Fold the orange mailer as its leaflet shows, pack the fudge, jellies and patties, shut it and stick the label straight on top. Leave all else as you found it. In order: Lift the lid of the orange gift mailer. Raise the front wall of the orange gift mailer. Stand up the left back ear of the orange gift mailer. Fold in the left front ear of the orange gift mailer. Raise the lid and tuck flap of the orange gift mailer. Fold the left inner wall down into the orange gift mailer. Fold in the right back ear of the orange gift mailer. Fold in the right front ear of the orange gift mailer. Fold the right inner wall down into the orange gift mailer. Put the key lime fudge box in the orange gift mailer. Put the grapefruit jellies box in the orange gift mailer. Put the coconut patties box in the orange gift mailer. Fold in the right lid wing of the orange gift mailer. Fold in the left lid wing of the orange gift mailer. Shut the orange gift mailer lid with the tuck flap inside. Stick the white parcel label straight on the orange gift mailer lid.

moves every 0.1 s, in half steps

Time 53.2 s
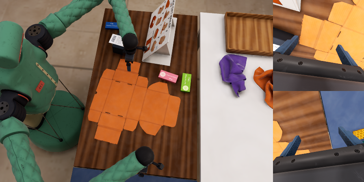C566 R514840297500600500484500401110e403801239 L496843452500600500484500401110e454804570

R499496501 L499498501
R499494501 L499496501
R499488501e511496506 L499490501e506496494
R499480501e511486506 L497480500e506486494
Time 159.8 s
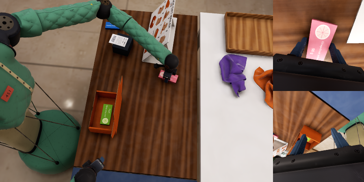C566 R456825295505591542423530444070e366762181 L556870442503600508536491593066e453783507

L497498503499500499496
hold
L499496501500500500496
hold
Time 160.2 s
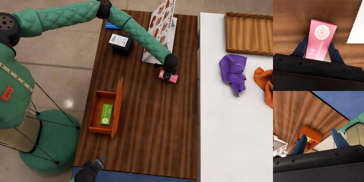C566 R456825295505591542423530444070e366762181 L556870442503600508536492593059e453783507

L499498501500500500496
hold
L499498501501500499496
hold
L499498501500500500505
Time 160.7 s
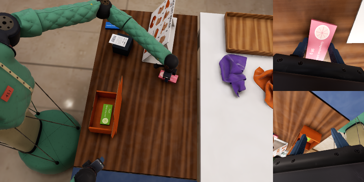C566 R456825295505591542423530444070e366762181 L556870442503600509536491593058e453783507

hold
hold
L492452497
L479408493500502500500
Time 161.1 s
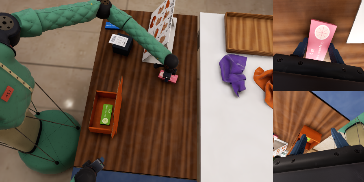C566 R456826295505591542423530444070e366762181 L556868442503600508536491593058e453782508

L458394491499510501500
L434408493499518501500
L414428496497524503500
L402444498496528504500
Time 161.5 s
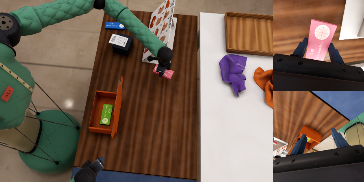C566 R456825295505591542423530444070e366761181 L543849440504600507546492588058e447773519

L397454501496532504500
L394456501496534504500e457478551
L394462501496534504500e459476547
L390468503497536503500
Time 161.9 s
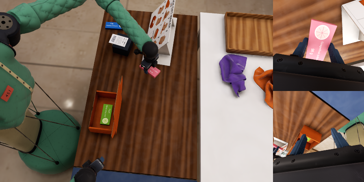C566 R456825295505591542423530444070e366762181 L522840440503600504566495575058e436768531

L393476505499538504500
L394482507499540504500
L401488508499540504500
L402492510499538504500
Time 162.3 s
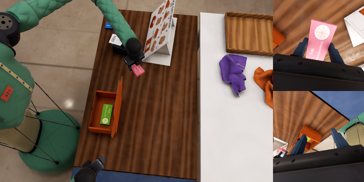C566 R456825295505591542423530444070e367762181 L500836441502600502585497553058e425765541

L405492507499538501500
L404492505499538501500e460486528
L405494498500538503500e469486523
L407496488499540504500
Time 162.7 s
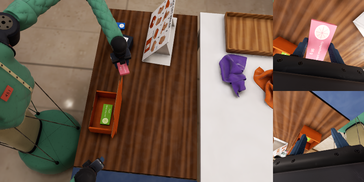C566 R456825296505591542423530444070e367762181 L480835442502600501596498528058e415761548

L412498463500538503500
L421502440500534503500
L439504416500528503500
L459506399499520501500e578534442
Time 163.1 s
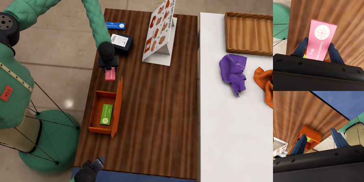C566 R456825296505591542423530444070e367762181 L464836430500600500600500503058e418764546

L475506390500514500500
L483506390500510500500
L486508390499510501500
L488508391499508499500
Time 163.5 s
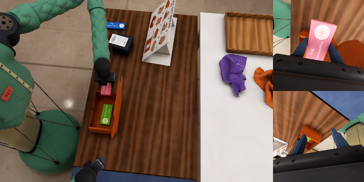C566 R456826295505591542423530444070e367762181 L461838407500600501600500494058e436773530

L489510390499508499500e581538400
L490514394500508500500e575534397
L492522395
L492530404
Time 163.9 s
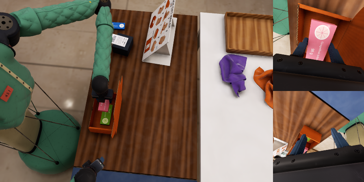C566 R456826295505591542423530444070e367762181 L459842383500600501599500489058e453782508

L494520443
L497504483
hold
hold
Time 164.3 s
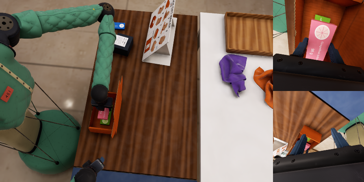C566 R456825295505591542423530444070e367762181 L459845375500600500599500489058e456785501

hold
hold
L500498500
L500498500
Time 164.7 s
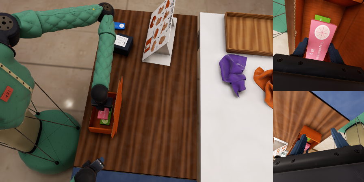C566 R456825295505591542423530444070e367762181 L459845375500600500599500489058e456785501

hold
hold
L500532503
L501564504
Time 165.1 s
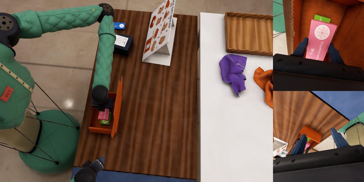C566 R456825295505591542423530444070e367762181 L459850375500600501599500489058e456786501

L500576503
L500566503
L499554501499500499500
L499538501499500499518
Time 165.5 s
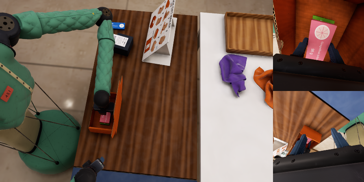C566 R456825295505591542423530444070e367762181 L460864375500600500599500489058e453793500

L497520503
hold
hold
hold
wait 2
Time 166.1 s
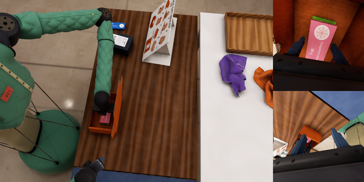C566 R456825295505591542423530444070e367762181 L460865375500600500599500489076e452795500

hold
L497496503
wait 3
L496452501e513476499
L492406503e520456503
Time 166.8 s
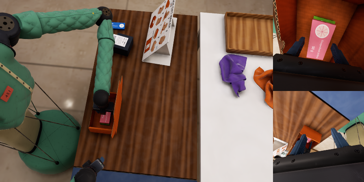C566 R456825295505591542423530444070e367762181 L459859375500600500599500489076e453793500

L490384507500502500500
L490394518
L497424551500508500500
L504452586500514500500
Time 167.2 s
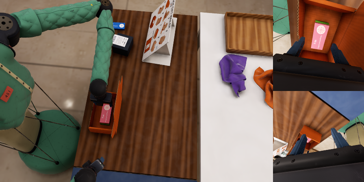C566 R456826295505591542423530444070e367762181 L458840383501600500599499485076e453782507

L507474606500518500500
L508482613501518501500
L507486612501518501500
L510488609500518500500e426454588
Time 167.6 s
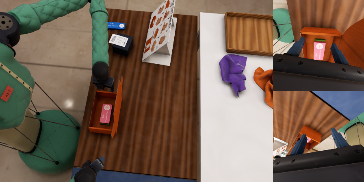C566 R456825295505591542423530444070e367762181 L460837406500600500596500472076e439773527

L511488610500520500500e422452583
L514490610500522500500e421456573
L517494610500526500500e419460566
L521496612500528500500
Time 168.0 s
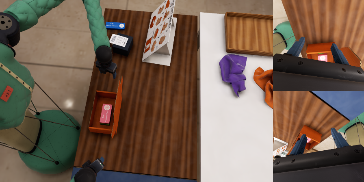C566 R456825295505591542423530444070e367762181 L463835429500600500589500455076e421763544

L525498610500532500500
L527500606500534500503
L529502603503534500500
L532504600501536499500
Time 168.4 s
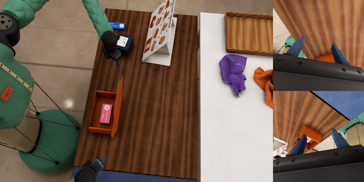C566 R456825296505591542423530444070e367762181 L469836452500600500575500434079e403756555

L534504602501538499500
L532504603500538500500
L532504600500538500500
L532504600501538499500
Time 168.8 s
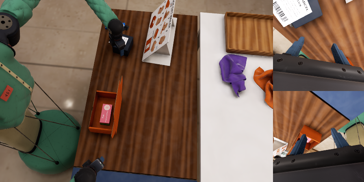C566 R456825296505591542423530444070e367762181 L476837474500600499554499416079e391751560

L532504600501538499500
L532504600501538499503
L531504599501538499500
L532504598501538499504
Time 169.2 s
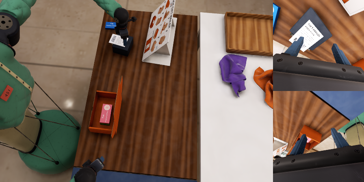C566 R456825296505591542423530444070e367762181 L484839496500600499528499404083e383748563

L531504599501538501500
L532502600501538501500
L532502598501538499500
L529502592501536499500
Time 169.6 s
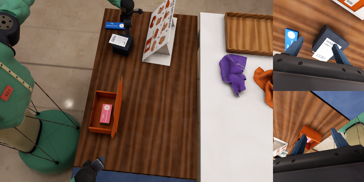C566 R456825296505591542423530444070e367762181 L491840517500600499500499400083e379747564

L518500558501522499500
hold
hold
hold
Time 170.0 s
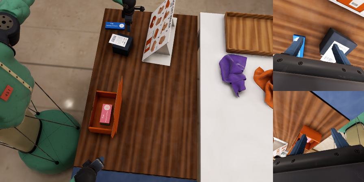C566 R456825296505591542423530444070e367762181 L492841522500600500494500400083e379747564

hold
hold
hold
L499496496
L497496494
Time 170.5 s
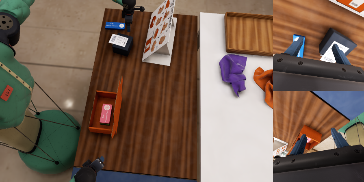C566 R456825296505591542423530444070e367762181 L492841522500600500494500400083e379747564

hold
hold
hold
B497502500
B488509500
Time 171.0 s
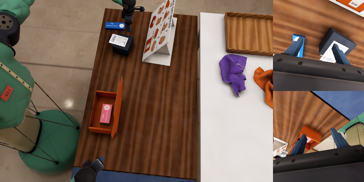C566 R456826296505591542423530444070e366762182 L492841522500600500494500400083e379747564

B475518500
B465525500
B458529500
B456531500
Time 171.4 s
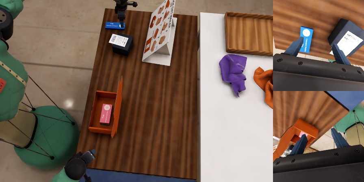C566 R442825307505591542423530444070e353761192 L479840533500600500494500400083e364746576

B458530501
B466524501
B477516500
B489508500
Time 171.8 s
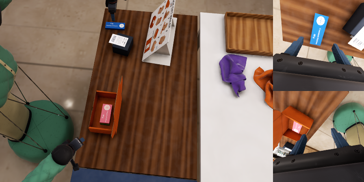C566 R429825319505591542423530444070e341762204 L465841545500600499494499400083e353747587

hold
hold
hold
hold
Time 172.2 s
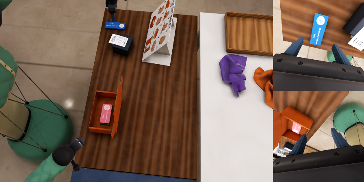C566 R429826319504591542423530444070e340762205 L466841545500600500494500400083e352747588

R494494503 L493542504
L496588499
L497606497500502500500
R500500497 L500596497
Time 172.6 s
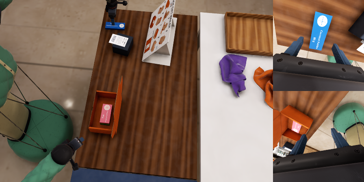C566 R429825320505591542423530444070e340762205 L465856545500600500494500400083e356751586

L499580499
L497566497
L496538501
hold
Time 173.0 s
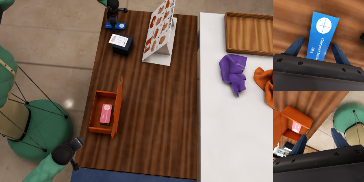C566 R429825319505591542423530444070e340762205 L465870545500600500493500400083e360755585

hold
L499496499500500500496
hold
hold
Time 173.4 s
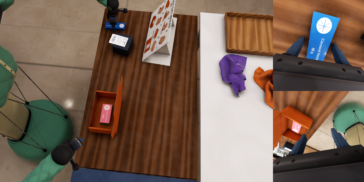C566 R429825319505591542423530444070e340762205 L465871545500600500493500400079e360756585

L499496499501500499496
hold
L497496497500500500496
hold
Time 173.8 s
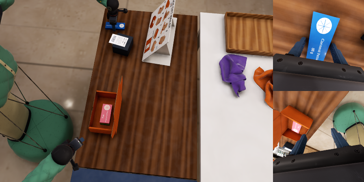C566 R429825319505591542423530444070e340762205 L465871545500600500493500400071e360756585

L499496499500500500496
hold
L497496500500500500496
hold
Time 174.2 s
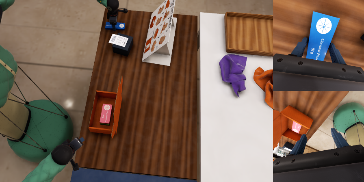C566 R429825319505591542423530444070e340762205 L465871545500600500493500400063e360756585

L499496499500500500496
hold
L499496499500500500496
hold
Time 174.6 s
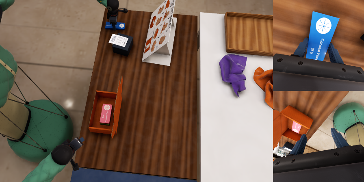C566 R429825319505591542423530444070e340762205 L465871545500600500493500400056e360756585

L497496500501500499496
hold
L497496497500500500496
hold
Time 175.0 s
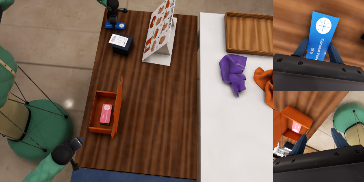C566 R429825319505591542423530444070e340762205 L465871545500600500493500400055e360756585

L499496499
L499496499500500500505
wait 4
L497496500
hold
hold
hold
L499450496
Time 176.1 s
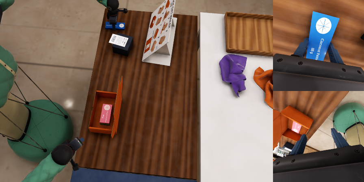C566 R429825319505591542423530444070e340762205 L465871545500600500493500400055e360756585

L497406489501498499500
L494392469500492500500
L493406445500484500500
L495428421500478500500
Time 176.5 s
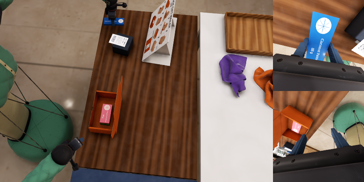C566 R429825319505591542423530444070e340762205 L464851539501600500500500400055e355751586

L495448407500476500500
L493468397499474501500e547510485
L493482391499470501500
L493488388500470500500
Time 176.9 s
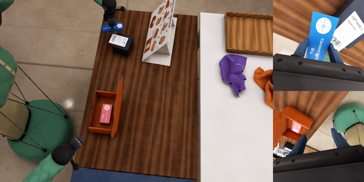C566 R429826319505591542423530444070e340762205 L464844518500600500520500402055e362752584

L489492390500470500500
L489490390499470499500
L490490388499470499500
L492490390500470500500
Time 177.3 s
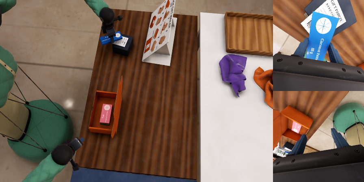C566 R429825319505591542423530444070e340762205 L462843495501600500541500409055e373757580

L492490390500470500500e575530459
L493490391500470500500e575530456
L492490390497470500500e575534451
L490492391497470500500e575532448
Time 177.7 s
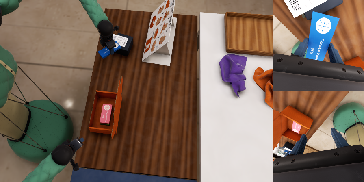C566 R429826319505591542423530444070e340762205 L461842471500600500560500420055e387764572

L490492394500470500500
L492490393500470500500
L492490390500470500500
L492490390500470500500
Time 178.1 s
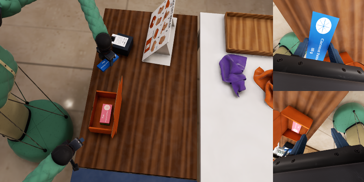C566 R429826319505591542423530444070e340762205 L460840448500600500577500436055e403770560

L492492390499470499500
L492494390499470499500e572532417
L493496391499470499500
L496496394500472500500
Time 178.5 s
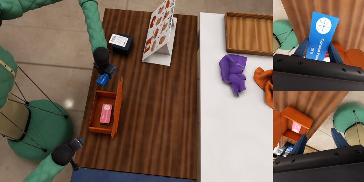C566 R429826319505591542423530444070e340761205 L459840424500600500589500455055e418777543

L496498394499470501500
L495496393499470499500
L495496393499470499500
L495500393500472500500
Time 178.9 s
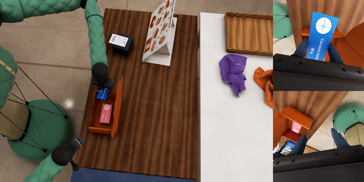C566 R429826319505591542423530444070e340762205 L459840401500600500597500476055e430785523

L495506395500476500500
L495518398499484499500
L495526409
L496518445499498499500
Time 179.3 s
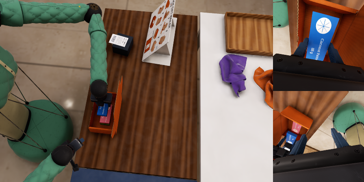C566 R429826319505591542423530444070e340762205 L458844379500600501599500488055e437791503

hold
hold
hold
hold
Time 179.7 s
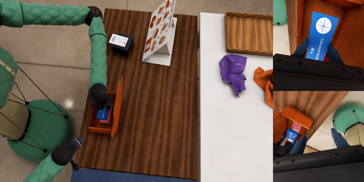C566 R429825319505591542423530444070e340762205 L458845376500600500599500488055e438792501

hold
L499498501
L500498503
hold
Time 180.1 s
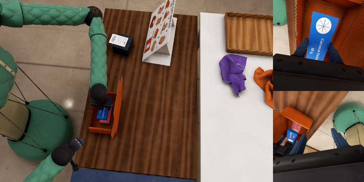C566 R429826319505591542423530444070e340762205 L458845376500600500599500488055e438792501

hold
hold
hold
L503538500
